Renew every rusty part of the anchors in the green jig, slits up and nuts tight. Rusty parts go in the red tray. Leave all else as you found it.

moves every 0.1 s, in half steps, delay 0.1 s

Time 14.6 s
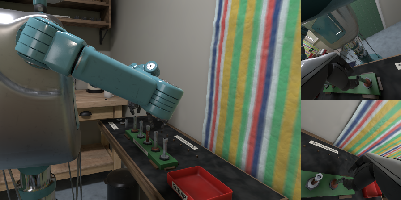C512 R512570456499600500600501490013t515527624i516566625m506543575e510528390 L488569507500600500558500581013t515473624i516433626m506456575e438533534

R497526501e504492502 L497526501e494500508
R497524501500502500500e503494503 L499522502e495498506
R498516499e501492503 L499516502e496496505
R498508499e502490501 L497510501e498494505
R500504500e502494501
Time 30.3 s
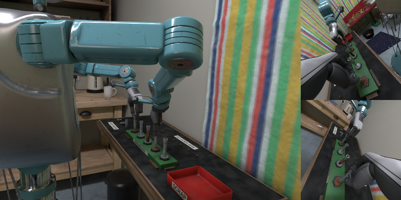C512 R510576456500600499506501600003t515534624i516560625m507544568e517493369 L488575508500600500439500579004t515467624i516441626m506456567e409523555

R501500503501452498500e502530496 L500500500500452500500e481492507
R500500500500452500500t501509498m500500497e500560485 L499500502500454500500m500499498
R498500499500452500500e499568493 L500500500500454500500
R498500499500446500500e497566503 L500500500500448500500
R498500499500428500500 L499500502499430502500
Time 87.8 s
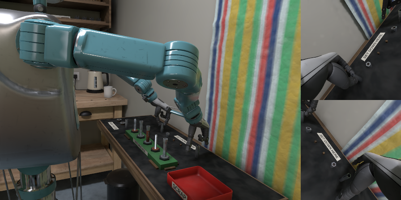C512 R552589455500600500578500562072t515488623i515606624m506543574e517506377 L522589524500600500402500482002t515466624i516442625m506455562e438508545

Lt499525503i498473503m500503504
Lt499535502i498467501m500502507
Lt501538498i499464497m500500506
Lt501525496i501476495m500500506
Lt501515497m500499506
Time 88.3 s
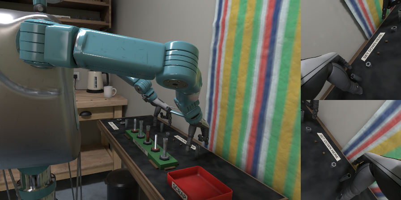C512 R552589455500600500578500562072t515487623i515606624m506543574e517506377 L522589524500600500402500482057t515502626i514403626m506457570e438508545

hold
Lm500499502
Rt500507502i500499501 Lt500495501i500505501
R490490508500496500500t500513502i500493502 L497496501t500488502i500513502
R476478520500492500500t500515500i500489501 L492490503t500485500i500517496
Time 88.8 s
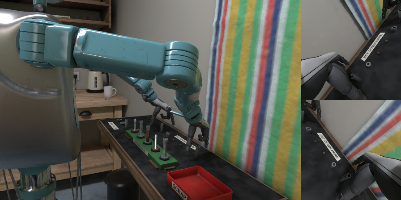C512 R552589455500600500578500562071t515488623i515605624m506543574e517506377 L522589524500600500402500482070t515511623i515396624m506456574e438508545

R451454539501484503500t500512497i500486499 L475482513498500499500t500487496i500515493
R428436562503474503500t500510492i500488495e502458519 L452480524496500498500t499489491i500512486
R411436574505468504500t500512484i500488487e501458531 L425486540494498499500t500488484i501511487
R405450580505466504500t500510486i500488484e499470541 L403496550493498501500t501490486i502510490
R402470581502466505500t501510490i501490488e496484553 L394500555491498500500t501489491i501505496
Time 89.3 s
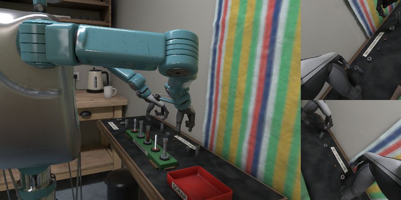C512 R538577467498600502566500575039t516510617i515585620m506543574e517499380 L512585528501600498402501482036t515489616i515421612m506456574e428505552

R405488580502466505500t501510496i501490495e492496560 L392502554492498499500t500496496
R405496580504466506500t499500500i500501501e489502563 L394500555492498499500t500497499i500503500
R405500580504466506500t500500499i500499499e484506570 L393502552491498500500t500501499i500501499
R404500581502466505500t500502499i500496499e479508576 L401512549492498499500t500498499i500503499m500500498
R404500581502466505500t501504499i501494499e473508578 L409526545494498499500t500498500i500501500m500501500
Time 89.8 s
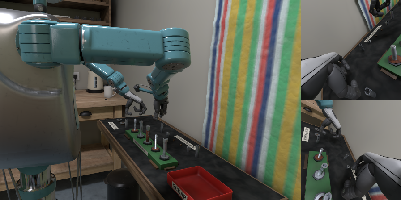C512 R512572488492600503539500592025t516519607i516575609m506543574e515498397 L484585543503600491402501480024t516481607i517427607m506456574e398502562

R411502576501468507500e470510572 L434542534496498500500t500499500i500501500m500501500
R419500567502470505500t501500500i500499500e468514565 L462550520t500501500m500500501
R443500549502478505500t500502499i500498499m500500499e475514546 L485550509497500501500t500499500
R465502528501488503500t499500500i500500499m499500500 L497542503t500497500i500503500m500500499
R485508513502494501500t499500500i500499500 L500530500t501500500i500500501m500499500
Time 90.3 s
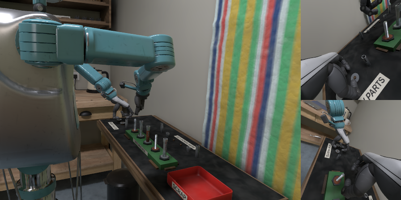C512 R489573506487599501512501599018t517523606i517569608m506543574e507501415 L469595550503599486402500479022t516480606i517428607m506457574e386504561

R496518505t500501500i500501500e497524501 L500518500t501499500m500500501
R500538500e497546497 L500508500m500500501
R503556499i500501500m501500500e493568497
R500566500e486578496
R500568500e481578494
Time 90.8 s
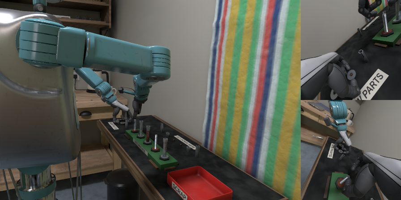C512 R487582508486599501509500600017t517525606i517569607m506543574e504514416 L469600550503599486402500479020t517477606i517429608m506456575e388507561

R500558500e478568495
R500546500e480554495
R500532500e486538498
R500522500e490526498
Re494514499
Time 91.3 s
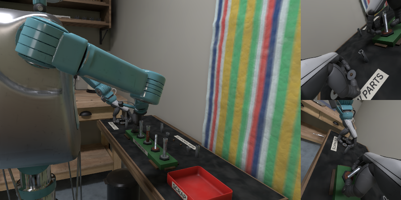C512 R487595508486599501510500600017t517525606i517570607m507543574e500527414 L469600550503599486402500479020t517477606i517429608m506456575e388507561

R500502500
hold
hold
R500502500
R501504498e496510498
Re496510498
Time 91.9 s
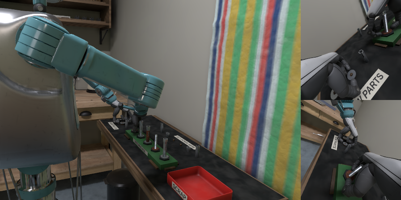C512 R487595508486599501510500600017t517525606i517570607m507543574e499529414 L469600550503599486402500479020t517477606i517429608m506456575e388507561

hold
hold
Rt501504501i500496501
R500502500500498500500e496512498
R500502500500500500500i501495500e495516498
R501504498500504500500t500498500i501495500e495516498
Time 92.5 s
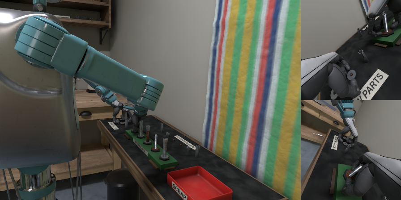C512 R487595508486599501509500600013t517527606i517566608m507543574e499531413 L469600550503599486402500479020t517477606i517429608m506456575e388507561

R500504500498502499500t500498500i500499500e496508498
R500504500498498499500t500501499i500498499m500500499e497504501
Rt500505498i500497498m500500497
R501504498499502502500t500506498i501496498
Ri501495498m500500497
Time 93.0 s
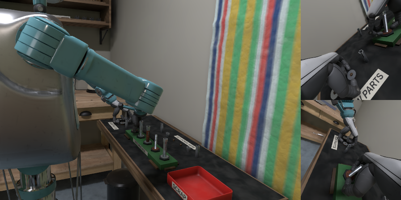C512 R487595508487599501509500600013t518526606i517565608m507543573e498532413 L469600550503599486402500479020t517477606i517429608m506456575e388507561

R500502500500500500500t500505499i501494498m500500497
Rm500500497
Rm500500497
hold
Rt500504498i501495498m500500497
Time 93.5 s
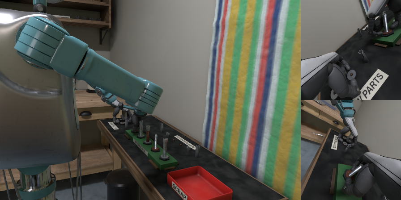C512 R487595508486599501510500600012t518527607i518565608m507544567e498532413 L469600550503599486402500479020t517477606i517429608m506456575e388507561

hold
R500504500
R500502500m500501498 Lt500497500i500503500
R500496500 L502500501500498500500t500495500i500505500
R500490500 Li500505500
R500482500 L501500498500500500500i501505500
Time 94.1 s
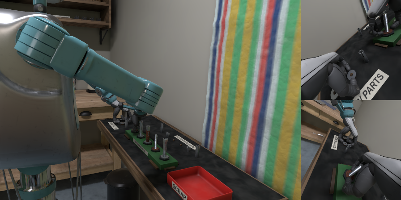C512 R487594508486599501510500600013t518527607i518565608m507544564e499531413 L469600550503599486402500478014t517474606i517433608m506457575e388507561

R500478500 L501500498500502500500i501505500
R500474500 Lt500502500i500501499
R500468500 Lt500500499i500502498m500500498
R500448500 Lt500498499i500502498m500500497
R500430500 Lt500497499i500504499m500500497
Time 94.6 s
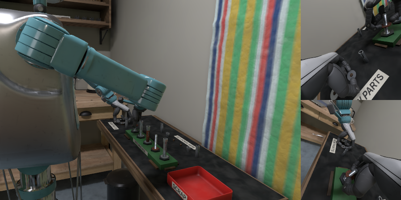C512 R487588508486599501510500600013t518527607i518565608m507545564e500529412 L469600550503599486402500479013t517474606i518435607m506457574e388507561

R500428500 Lm500500497
R501440498e517464497 L500498500i501504499m500500497
R507462485500504500500 L500490500m500500497
R517482468500508500500 L501478498m500500497
R532494435499516497500 L503454488
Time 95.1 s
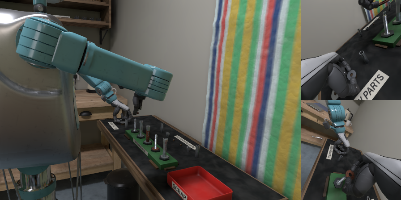C512 R488573506487599502512500599013t518527607i518565608m507545564e505521411 L469598550503599486402500479012t517473607i518435608m506456569e388507561

R546498409499524497500 L512434475500502500500
R553500392499528497500 L525422445500504500500t500497498i501506498m500499499
R556502387499530497500 L536422420500506500500t500495498i501507498m500499498e521478503
R559502384497530497500 L544434403500506500500
R557502383497530497500e508490390 L548452394500508500500i501507497m500500497
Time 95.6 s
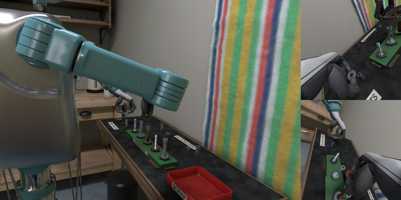C512 R501572480490599504535500594013t518527607i518565608m507545564e512522387 L475580537503599486402501482013t518473607i518435608m506456566e387501562

R557500385497530497500e500486393 L547474392500508500500
R558500386495530496500e491486395 L547490396500506500500
R558500386495530496500e483486398 L539500414500506500500
R557502385497530497500e477482402 L529506436
R557502385497530497500 L517512464498502499500
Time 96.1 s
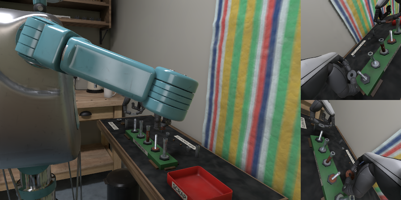C512 R517573449495600504559500580013t518527607i518565608m507545564e511519358 L486576511502599487401500488012t518473607i518435608m506456564e407502560

R557506385496530498500 L507516485498502499500
R558522388495530498500 L501514498
R558540388495530496500 L498510499
R557556390497530497500 L500506500
R551562398496528498500
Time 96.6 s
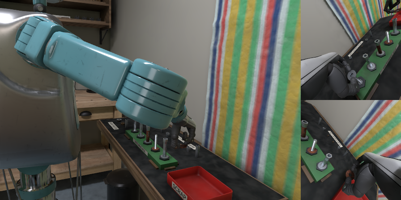C512 R534580416499600502581500559013t518527607i518565608m507545564e499515331 L488579508502599486401500489012t518473607i518435608m506456564e412505559

R537558424496520498500e480498476
R524546452496512498500
R513532477498506499500
R502520495
Rt500505497i501494498
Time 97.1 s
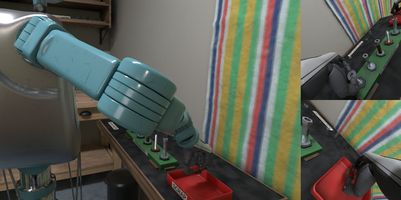C512 R540591404499600500587501549013t518527607i518565608m507545564e496515328 L488579508502599486401500489012t518473607i518435608m506456564e412505559

R499502502
hold
R500500500
R497500501m500501499
R489500506500504500500
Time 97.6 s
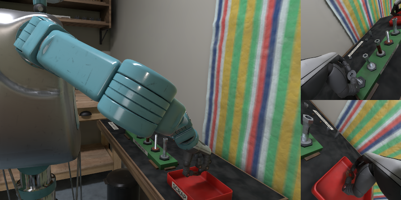C512 R540591404500600500587500550012t518528606i518566608m507545564e496516328 L488579508502599486401500489012t518473607i518435608m506456564e412505559

R480500511500508500500 L502502501
R482504510 L502504501
R492512503 L500506500
R500520500 L500510500
R500528500 L500512500
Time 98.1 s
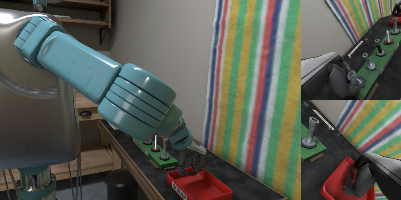C512 R537594406500600500589500546013t518528606i518566608m507545563e496518329 L488580508502599486401501489012t518473607i518435608m506456564e412506558

R500530500
R500528500
R500520500
R500512500
hold
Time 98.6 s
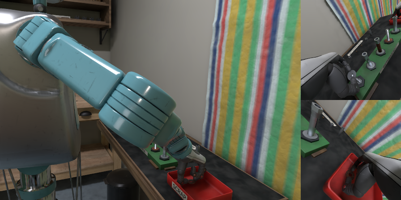C512 R537600406500600500589501546013t518528606i518566608m507545563e496521330 L488581508502599486401500489012t518473607i518435608m506456564e413506558

hold
R500500500
hold
Rt500504498i501495498 L500502500
Rt500501500i500498500 L500514500
Rt500499500i500501500 L500526500
Rt500498500 L500538500
R500498500t500498500i500503500 L500546500e510520493
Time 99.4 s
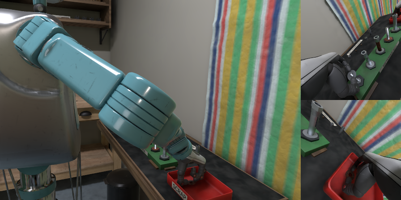C512 R537600406500600500589500546013t518527607i518566608m507545563e496521330 L488585508502599486401500489012t518473607i518435608m506456564e413509558

R500488500t499497500i499503500m500499504 L498544499
R498472504m500500506 L500534500
R491446516502500501500m500500506 L499524502
R482424536504502502500m500500506 L500514500
R465412568505502502500m500499505e524486524
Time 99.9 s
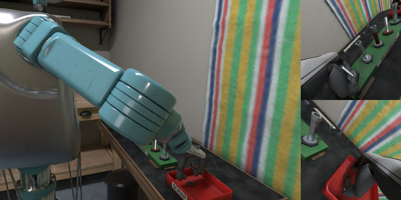C512 R536592408499600501589500546018t517524606i517569608m507545569e497518330 L488594508502599486401500489012t518473607i518435608m506456564e415514556

R453412595505502502500e539498550
R443426610506504505500m500499502e547512572
R441448616508504506500e546524591
R441472616509504504500e540534606
R442490614507504503500e529540610
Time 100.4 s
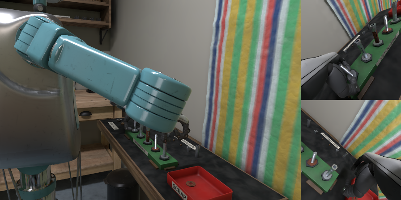C512 R523574432496600506590500544017t517524606i517569608m507544574e506520344 L488595508502599486401500489012t518473607i518435608m506456564e415514556

R447498601507504503500e518534605
R458502584507502503500e509526587
R473508554
R487516525
R495536506
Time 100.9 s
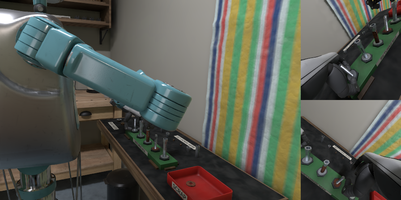C512 R511573456494599512591501541017t517524606i517569608m507544574e510528368 L488595508502599486401500489012t518473607i518435608m506456564e415514556

R500556500 L500500500
R501568498
R500570500
R500562500e487522501
R500548500e491514500
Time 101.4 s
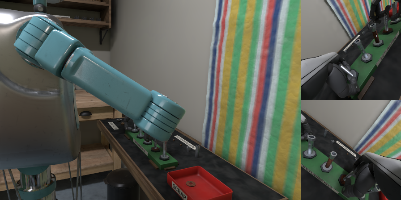C512 R510589457494599512591501542017t517524606i517569608m507544574e506536368 L488595508502599486401500489012t518473607i518435608m506456564e415514556

R500532500e493510501
R500520500
R500510500
hold
hold
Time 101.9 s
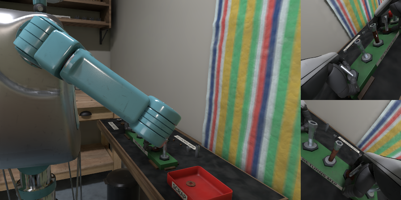C512 R511595457494599512591500542017t517524606i517569608m507544574e505537369 L488595508502599486401500489012t518473607i518435608m506456564e415514556

Rt501505500i501495500 Lt500497499i501504499
R500500500500498500500 Lt501500500i500501500
R500500500500500500500i501495500 Lt500501500i500499500
R500502500500504500500t500500499i500499499 L500498500t500502500i500498500
R500502500500502500500t500502498i500497498m500500499 L500488500t499503500i500497500
R500502500500498500500t500505498i500495498m500500497 L500474500t499505500i499494500m500501504
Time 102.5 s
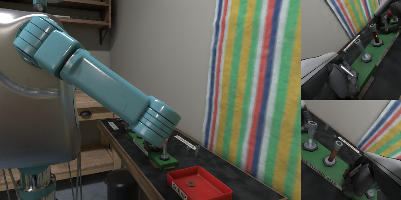C512 R511595457494599512591500541014t517526607i518566608m507544574e505538369 L488594508502599486401500489014t518474607i518434608m506456564e414513557

Ri501495498 L500450500t499503499i499495499m500500506
R500500500500502500500t500506498i501494498m500500497 L500432500m500501507
R500502500500502500500m500500497 L500430500m500500506
Rm500500497 L499440502m500500505e495458506
Rm500500497 L499460502e498468504
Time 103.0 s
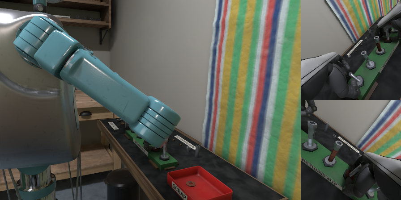C512 R511595457494599513591500541014t517526607i517566608m507544570e505538369 L488581508502599486401501488020t517478606i517429607m506457571e412507558

L497480507e492486503
Rm500500497 L488494527500498500500
L478498554500496500500
Rm500500497 L464500580500496500500
L454500602500496500500
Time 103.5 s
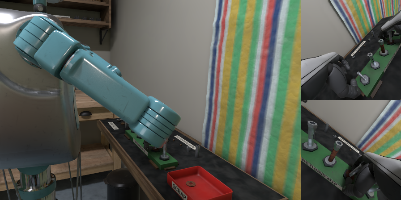C512 R511595457494599513591500541014t517526607i517566608m507544566e505538369 L485575514502599486401501487020t517478606i517429607m506456574e406502560

L449502613500494500500
Rm500501499 L451504614500494500500e417484500
L451516614501494503500
L451530612502494501500
L451552607500496500500
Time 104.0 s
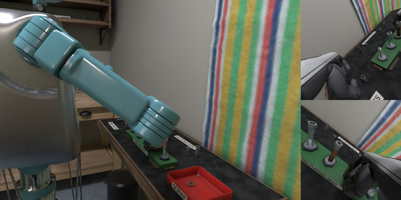C512 R511595457494599513591500541014t517526607i517566608m507544563e505537369 L472577543503599486402500482020t517478606i517429607m506456574e383499561

L455566598500496500500
L468570571502496501500
L481566542e517522501
L492554518e517522501
L498544505
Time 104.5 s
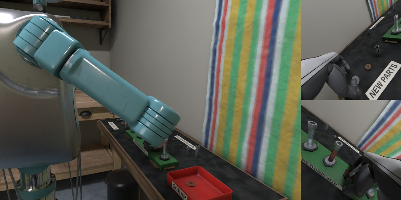C512 R511595457494599513591500541014t517526607i517566608m507545563e505538369 L462594565503599486402500479020t517478606i517429607m506456574e381503561

L502528501
L502518501
hold
L500502500
hold
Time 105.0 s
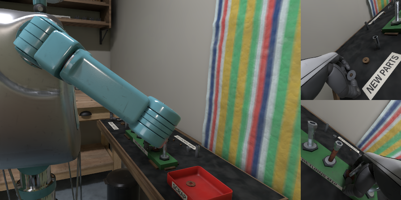C512 R511595457494599513591500541014t517526607i517566608m507545563e505538369 L462600565503599487402500479020t517478606i517429607m506456574e383505561

hold
R500496500 L498500499500498500500t500495500i500505500
R500490500
R502482501 L500500500500500500500i500505500
R500480500 L500500500500502500500i501505500
